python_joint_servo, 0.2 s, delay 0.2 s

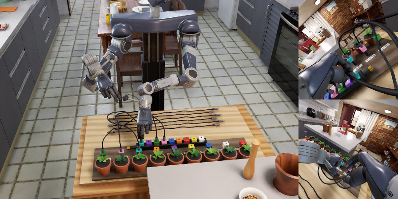R joints 48 58 -30 95 67 -89 6, 549 -251 279, 15 40 -91, 93 25 26, 26, tips 15 27 124, 24 67 125, 6 68 125, -9 40 66, -22 39 59. L joints -14 70 -65 49 19 -63 59, 659 -142 113, 22 -5 -97, -97 12 -22, 1, tips 16 -38 125, 24 -52 126, 6 -56 125, -10 -42 60, -22 -40 55. Torso joints 625. Base. Camera 1816 -194 1125, -82 7 -56, 9 100 -2
right.servo_j([0.842, 1.016, -0.531, 1.658, 1.166, -1.556, 0.100])
right.gripper.move(0.026)
right.move_thumb(0.015, 0.027, 0.124)
right.move_index(0.024, 0.067, 0.125)
right.move_middle(0.006, 0.068, 0.125)
right.move_ring(-0.009, 0.040, 0.066)
right.move_little(-0.022, 0.039, 0.059)
left.servo_j([-0.244, 1.228, -1.133, 0.858, 0.324, -1.104, 1.035])
left.gripper.move(0.001)
left.move_thumb(0.016, -0.038, 0.125)
left.move_index(0.024, -0.052, 0.126)
left.move_middle(0.006, -0.056, 0.125)
left.move_ring(-0.010, -0.042, 0.060)
left.move_little(-0.022, -0.040, 0.055)
torso.move(0.625)
base.move(0.000, 0.000, 0.000)

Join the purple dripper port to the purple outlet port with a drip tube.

right.servo_j([0.843, 1.014, -0.531, 1.659, 1.166, -1.556, 0.098])
right.move_thumb(0.015, 0.026, 0.124)
right.move_index(0.023, 0.068, 0.125)
right.move_ring(-0.010, 0.040, 0.066)
right.move_little(-0.021, 0.039, 0.059)
left.servo_j([-0.190, 1.242, -1.110, 0.915, 0.361, -1.146, 0.980])
left.gripper.move(0.023)
left.move_thumb(0.015, -0.025, 0.124)
left.move_index(0.023, -0.068, 0.125)
left.move_middle(0.006, -0.068, 0.125)
left.move_ring(-0.010, -0.042, 0.064)
left.move_little(-0.021, -0.039, 0.059)
